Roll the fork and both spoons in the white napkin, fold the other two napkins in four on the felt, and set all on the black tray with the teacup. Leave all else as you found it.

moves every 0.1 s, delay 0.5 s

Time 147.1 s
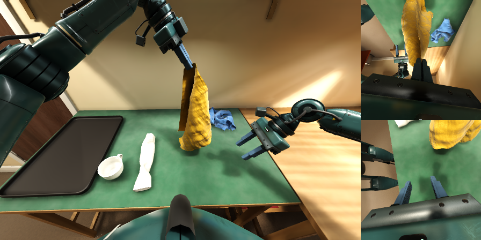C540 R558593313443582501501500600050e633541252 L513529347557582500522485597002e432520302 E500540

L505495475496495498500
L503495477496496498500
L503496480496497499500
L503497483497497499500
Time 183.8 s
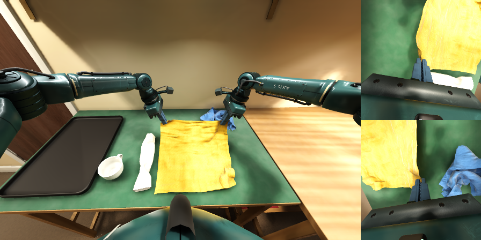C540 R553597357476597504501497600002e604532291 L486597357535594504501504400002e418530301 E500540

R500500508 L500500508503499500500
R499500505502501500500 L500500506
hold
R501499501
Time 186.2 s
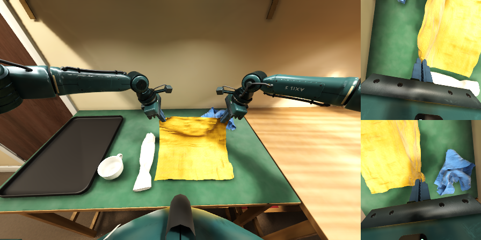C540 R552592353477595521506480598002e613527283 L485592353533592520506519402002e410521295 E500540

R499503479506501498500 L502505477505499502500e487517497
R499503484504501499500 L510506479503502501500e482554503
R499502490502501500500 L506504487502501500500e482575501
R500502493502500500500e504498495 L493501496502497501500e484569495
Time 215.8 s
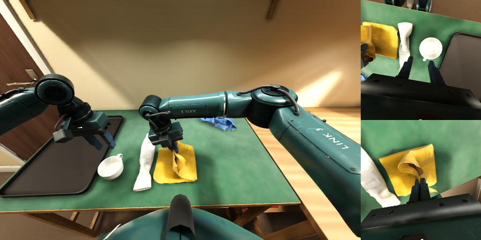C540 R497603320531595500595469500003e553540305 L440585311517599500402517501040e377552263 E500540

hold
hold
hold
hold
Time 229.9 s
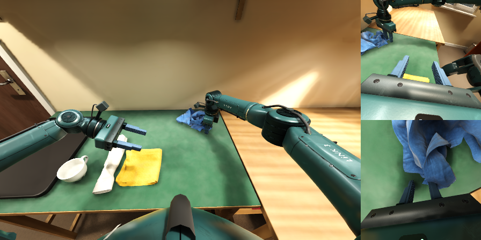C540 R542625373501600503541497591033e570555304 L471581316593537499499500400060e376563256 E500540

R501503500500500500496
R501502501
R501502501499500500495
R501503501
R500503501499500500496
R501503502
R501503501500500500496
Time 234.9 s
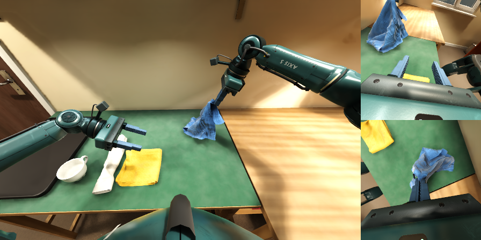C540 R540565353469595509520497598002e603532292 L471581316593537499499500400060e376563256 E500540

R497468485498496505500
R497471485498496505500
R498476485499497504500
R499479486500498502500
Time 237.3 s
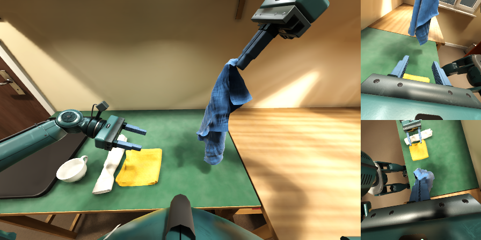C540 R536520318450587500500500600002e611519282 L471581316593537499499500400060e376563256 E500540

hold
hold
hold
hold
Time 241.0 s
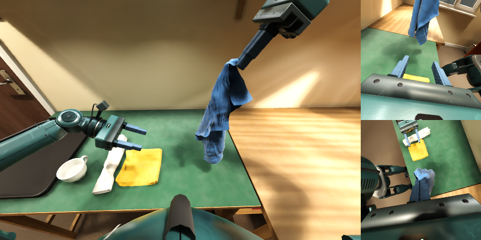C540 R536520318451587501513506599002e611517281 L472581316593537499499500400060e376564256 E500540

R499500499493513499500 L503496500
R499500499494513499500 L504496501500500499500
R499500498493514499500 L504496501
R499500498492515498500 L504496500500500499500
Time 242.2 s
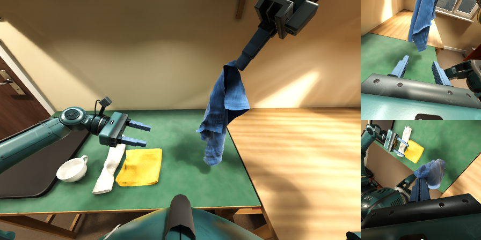C540 R535520316456590500569534564002e611512280 L476576317594533499499500400060e378565259 E500540

R500500500493515500500 L506495500500500498500
R500500500493515500500 L506495500
R500500500493516500500 L505495501500500498500
R500500500493516500500 L505494501
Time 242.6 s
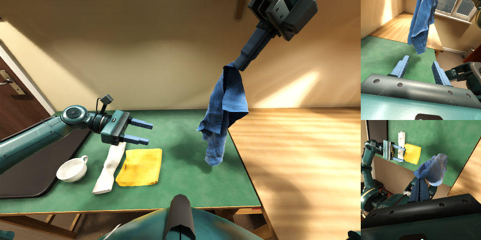C540 R535521316456590500582540542002e611510278 L478574317595530499499500400060e379565260 E500540

R500500500492515500500 L505494501500500499500
R500500500492515500500 L506494501500500498500
R500500500492516499500 L506495501
R500500500492516499500 L505495501500500498500
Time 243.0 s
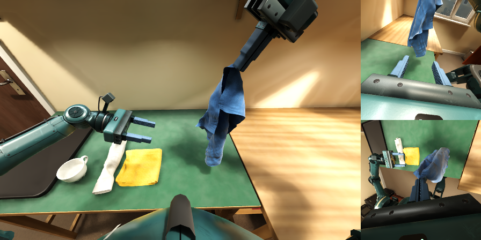C540 R535521316456590500589543517002e611509277 L481572317596528499499500400060e380566261 E500540

R500500500493515500500 L505495501
R500500500493515500500 L505495501500500499500
R500500500493515500500 L505495500500500498500
R500500500493515500500 L505495500
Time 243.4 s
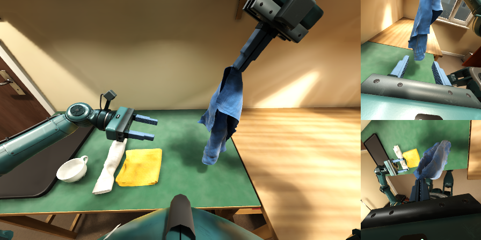C540 R535521316457590500590543490002e611508276 L483569318597525499499500400060e381567263 E500540

R500500500494515500500 L505496500500500499500
R500500500494515500500 L505496501500500499500
R500500500494515500500e500494495 L504495501500500498500
R500499500493516500500 L504495501
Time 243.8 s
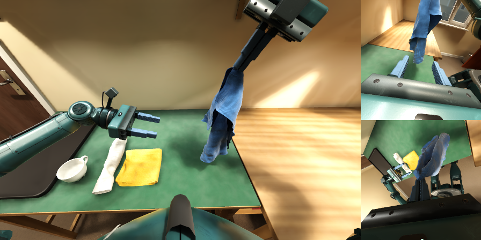C540 R535521316457590500584541465002e611507276 L485567318597523499499500400060e382568264 E500540

R500499500493516499500 L504496500500500499500
R501500500493516499500 L504497500500500499500
R500501500493516500500 L504497501
R500500500493515500500 L503497501500500499500
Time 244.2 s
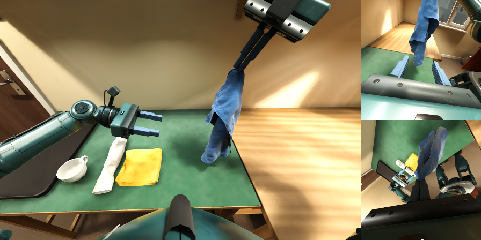C540 R535521316457590501573536443002e612505274 L487565318598521499499500400060e383568265 E500540

R500500500492514500500 L503497500
R500500500493513500500 L502497500500500499500
R500500500494512500500 L502498500
R500500500494511501500 L502498500500500499500
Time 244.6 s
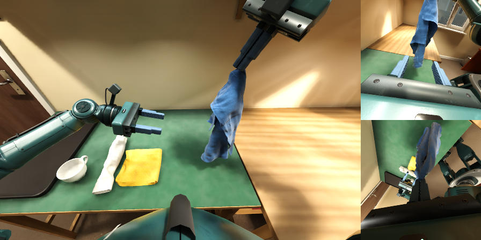C540 R535520316457590502557528423002e611503273 L489563318598520499499500400060e384568267 E500540

R500500500495509501500 L502498500
R500500500496507501500
R500499500497505501500 L501499500
R500499500498503500500
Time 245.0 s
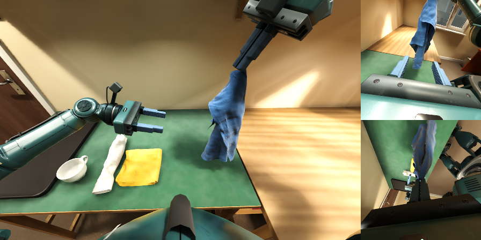C540 R535521316458591501539519410002e611502272 L490562319598518499499500400060e384569267 E500540

R500500500
R500500500500501500500
R500500500
hold
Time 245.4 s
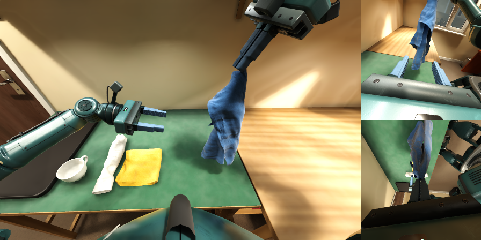C540 R535520316456590500529514405002e611502272 L491561319598518499499500400060e385569268 E500540

hold
hold
hold
hold
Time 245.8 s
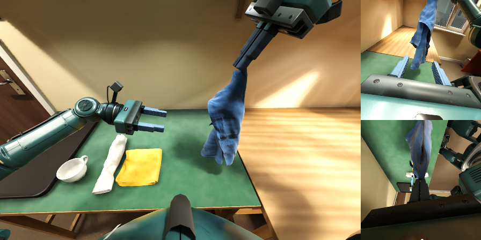C540 R535520316456590500527513405002e611502272 L491561319598518499499500400060e385569268 E500540

hold
hold
hold
hold
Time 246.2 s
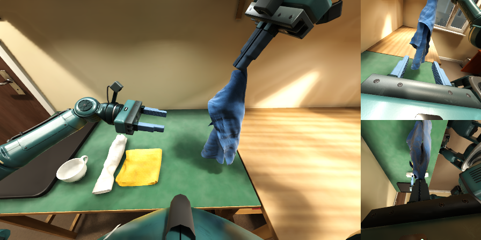C540 R535520316456590500527513405002e611502272 L491561319598518499499500400060e385569268 E500540

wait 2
L504500500500498499496
L508501500501496499492
L513502499500493500500
L518503499500490500497
L522504498500488500500
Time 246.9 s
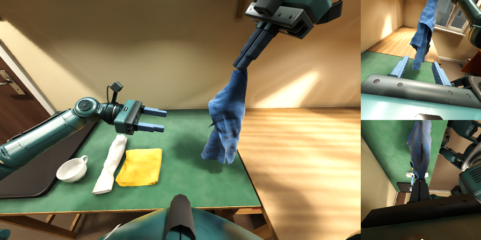C540 R535520316456590500527513405002e611502272 L491561319598518499499500400060e385569268 E500540

L523503498501487500496e499484509
L517502498501490499500e499483509
L510500499500494499500e500487507
L506500500500496500500e501493505
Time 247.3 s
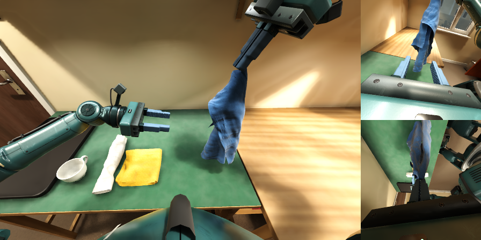C540 R535520316456590500527513405002e611502272 L497562318598517509509500400049e385568268 E500540

L506501498500498500500e503502503
L507502498500498500500e506511502
L508501499500497500500e509519501
L517498492502500500500e523543500
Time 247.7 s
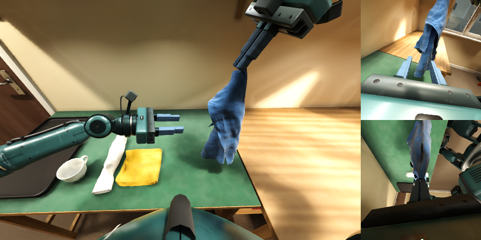C540 R535520316456590500527513405002e611501272 L504563317596516523524500403045e384562272 E500540

L520496490503501500500e542571493
L506500501500496499496e555583476
L501505508498489499500e559573469
L513506504499486499495e568557472
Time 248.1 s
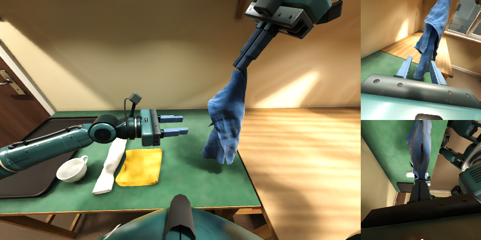C540 R535520316456590500527513405002e611501272 L507563317595516527527500404045e387566273 E500540

L522503499500486499500e573545474
L522502498500488499496e566531475
L517501499500491500500e548517480
L511500499501494500500e530508487
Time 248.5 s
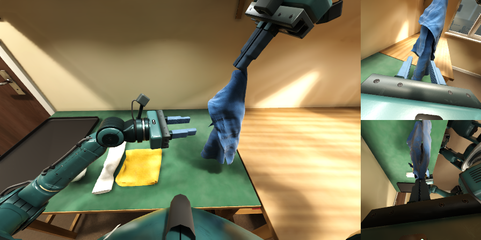C540 R535520316456590500527513405002e611501272 L512563316593515533533501406041e408598265 E500540

L506500499501496500500
hold
hold
hold
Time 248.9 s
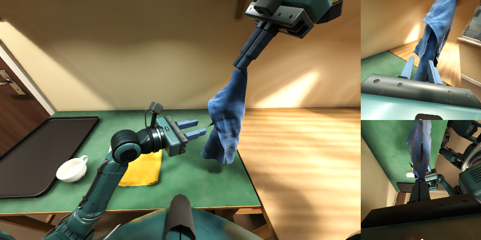C540 R535520316456590500527513405002e611501272 L520565316586514549550499413034e435612254 E500540

hold
L502500501e504500499
L504501503e510501498
L507502505e514501498
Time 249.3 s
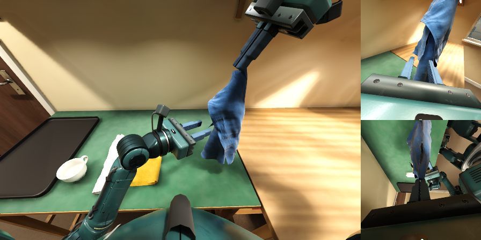C540 R535520316456590500527513405002e611502272 L521565316584514552553500415034e439613252 E500540

L510502507e517501499
L512502508e522501498
L512502509e524500496
L511503508e518499499
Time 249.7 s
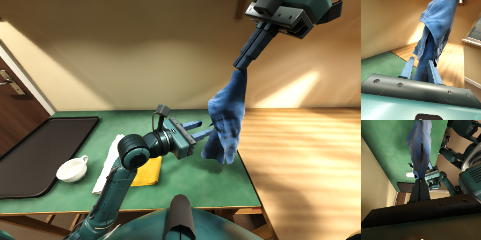C540 R535520316456590500527513405002e611502272 L522565316584514552553500415034e441614252 E500540

L510503507500500500494e510498502
L508502506
L505500504
L502500502
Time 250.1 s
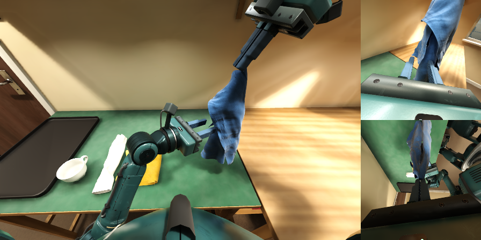C540 R535520316456590500527513405002e611501272 L527566320584514552553500415034e450614251 E500540

hold
hold
L500500500500500500472
hold
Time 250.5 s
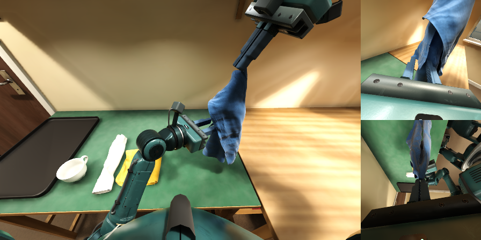C540 R535520316456590500527513405002e611502272 L531567322584514552553500415028e454613251 E500540

hold
hold
hold
hold
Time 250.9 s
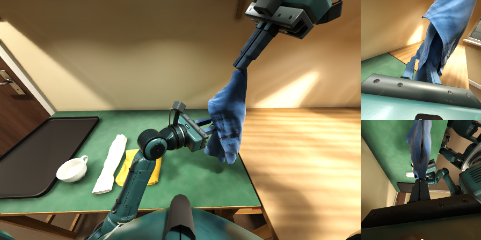C540 R535520316456590500527513405002e611502272 L531567323584514552553500415027e454613252 E500540

hold
hold
hold
hold
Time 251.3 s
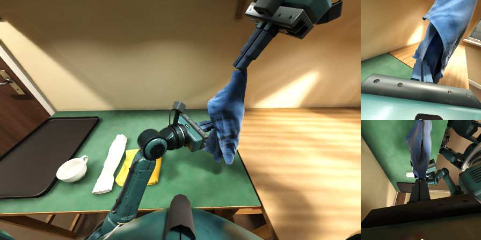C540 R535520316456590500527513405002e611502272 L531567323584514552553500415002e454613252 E500540

hold
hold
hold
hold
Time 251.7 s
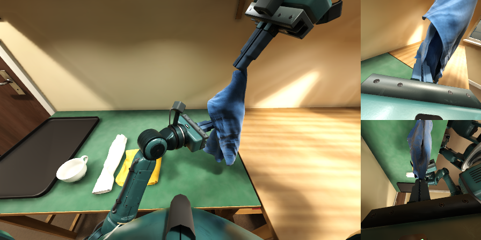C540 R535520316456590500527513405002e611502272 L531567323584514552553500415002e454613252 E500540

hold
hold
hold
hold
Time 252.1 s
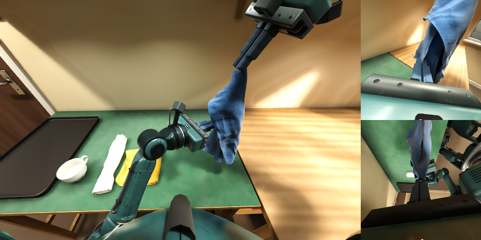C540 R535520316456590500527513405002e611502272 L531567323584514552553500415002e454613252 E500540

hold
hold
hold
L497498499
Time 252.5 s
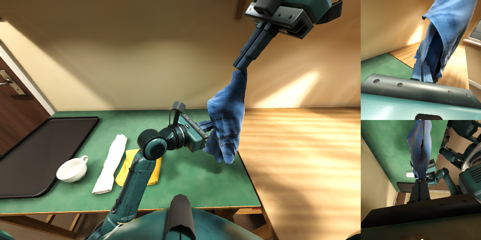C540 R535520316456590500527513405002e611502272 L531567323584514552553500415002e454613252 E500540

R501501500 L493495499499501501500
R503501500500501501500 L488491500e501498506
R504502500499501502500 L484488500499501502500e503497507
R505502500499501502500 L481485499499502503500e503496511
R505502500499501502500 L479483499498502503500e505494514
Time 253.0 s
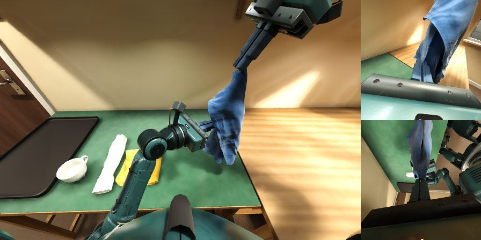C540 R535520316456590500527513405002e611502272 L530567322584514552553500415002e453613252 E500540

R506502500499502502500 L478481499498502503500e508493516
R507502500499502502500 L479480499498502503500e506491520
R506503500500501502500 L482482499498503503500
R505503500499501503500 L484483499498503503500
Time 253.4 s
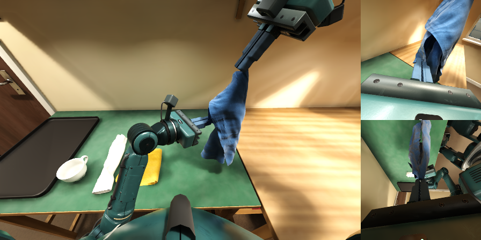C540 R536521316454589500525513404002e613503271 L524562322585517550551500414002e454612255 E500540

R505504500499502503500 L487483499498503504500
R506505500499502504500 L490483499498504504500
R507506500499502505500 L491482500498505505500
R506507500499502505500 L491481499497506506500
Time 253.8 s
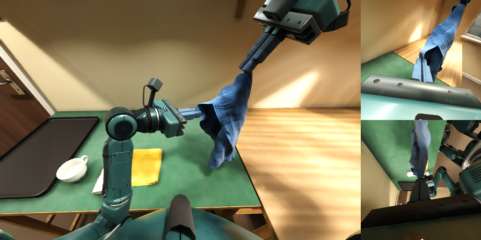C540 R539522316451587500523513404002e616505269 L514554322586522546547500412002e456608264 E500540

R506508500498502505500 L491481499497506506500
R507509499498502506500 L491481499497507506500
R507509499499502506500 L492481498498507507500
R507508500499502506500 L494482498498507507500e505473521
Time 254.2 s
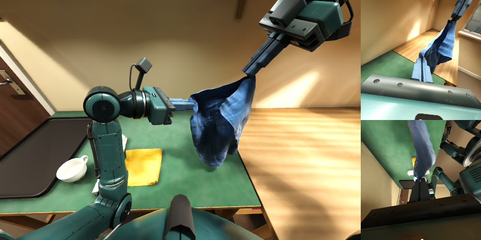C540 R542524316446584500519513403002e619509267 L509546321587529540542500409002e454601276 E500540

R505507500499501505500 L494485499498506505500e509477516
R505507500499501504500 L496488499499505504500e507481512
R503505500499501503500 L497491500499503503500e501486509
R503503500 L498494500500502502500
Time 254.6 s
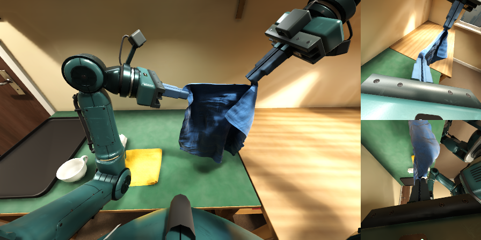C540 R544528316439579500515512402002e624514264 L506537320587539529532500405002e453589288 E500540

L498497501
L498499501
L498500500500500500500
L499500500
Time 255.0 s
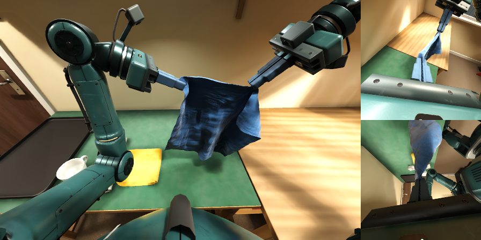C540 R546531316433574500513512402002e626518261 L504532320586546522525500403002e455580294 E500540

hold
hold
hold
hold
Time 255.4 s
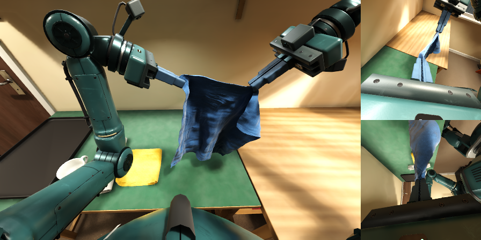C540 R546531316433574500513512402002e627518261 L504531320586547521523500403002e455579295 E500540

hold
hold
hold
hold
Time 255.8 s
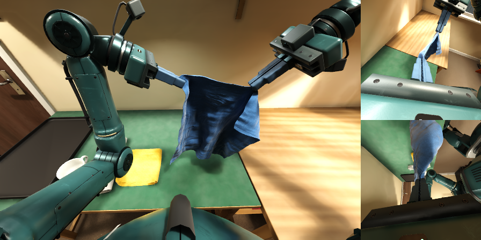C540 R546531316433574500513512402002e627518261 L504531320586547520523500403002e455579295 E500540

hold
hold
hold
hold
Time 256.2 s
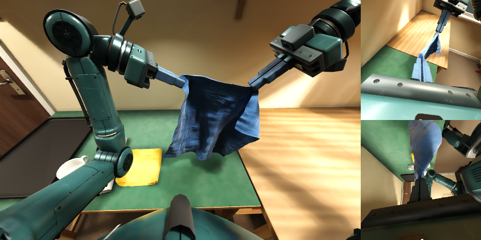C540 R546531316433574500513512402002e627518261 L504531320586547520523500403002e455579295 E500540

hold
hold
hold
hold
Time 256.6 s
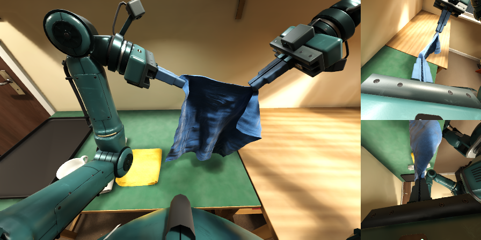C540 R546531316433574500513512402002e627518261 L504531320586547520523500403002e455579295 E500540

hold
hold
hold
hold
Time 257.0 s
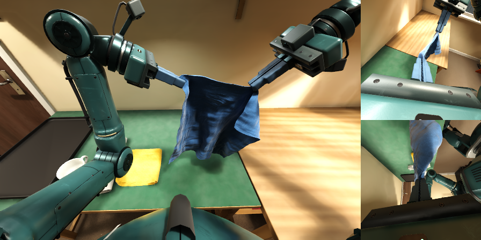C540 R546531316433574500513512402002e627518261 L504531320586547520523500403002e455579295 E500540

hold
hold
hold
hold
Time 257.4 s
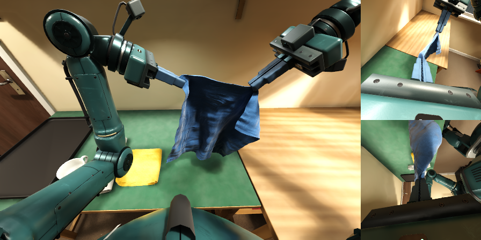C540 R546531316433574500513512402002e627518261 L504531320586547520523500403002e455579295 E500540

hold
hold
hold
hold
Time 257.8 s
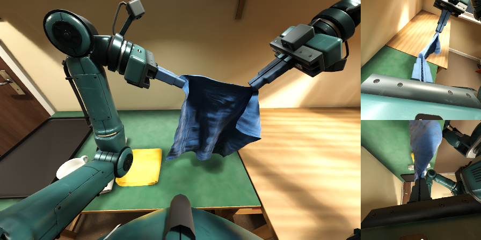C540 R546531316433574500513512402002e627518261 L504531320586547520523500403002e455579295 E500540

hold
R501502500499501500500 L499499500500502499500e495499501
R501505500499501501500 L499498500500504499500e491497503
R500508500499501503500 L499497500500507500500e487495504
